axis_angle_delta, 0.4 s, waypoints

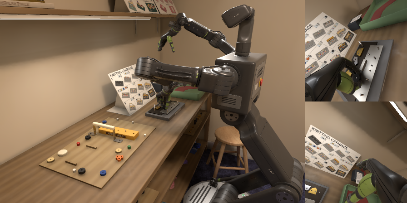R 562 -178 385, 0 0 -100, 100 0 0, 96, tips 15 -12 123, 21 106 124, 4 106 125, -13 107 122, -28 104 102. L 445 7 52, -1 0 -100, -87 50 1, 18, tips 15 -30 124, 24 -62 125, 7 -65 125, -10 -42 57, -22 -42 51. Base. Camera -220 1031 574, 56 -74 -37, -80 -59 -1

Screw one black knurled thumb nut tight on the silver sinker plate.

right position: 0.0 0.0 0.0; thumb: 0.0 0.0 0.0
left position: 0.2 0.1 0.0; rotation: -0.11 -0.02 0.99 0.4; gripper: 2.7; thumb: 0.1 0.5 0.0; index: 0.0 -0.6 0.0; middle: 0.0 -0.6 0.0; ring: 0.0 0.1 0.0; little: 0.0 0.0 0.2
base: 0.0 0.0 0.0
